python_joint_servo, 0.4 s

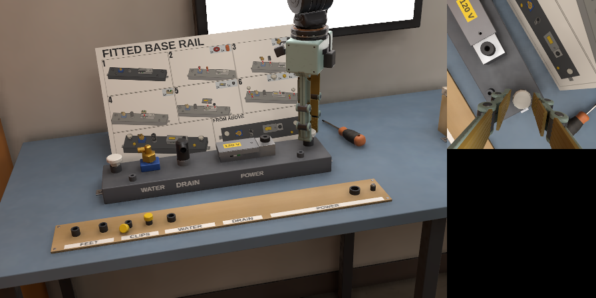R joints 78 47 93 0 39 138, 211 -823 95, 0 0 -100, -59 -81 0, 46. Torso joints 152. Base. Camera 604 395 677, -12 -89 -45, -98 17 -6
arm.servo_j([1.356, 0.825, 1.630, 0.003, 0.682, 2.415])
arm.gripper.move(0.046)
torso.move(0.152)
base.move(0.000, 0.000, 0.000)

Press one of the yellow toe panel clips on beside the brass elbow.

arm.servo_j([1.351, 0.811, 1.630, -0.001, 0.696, 2.429])
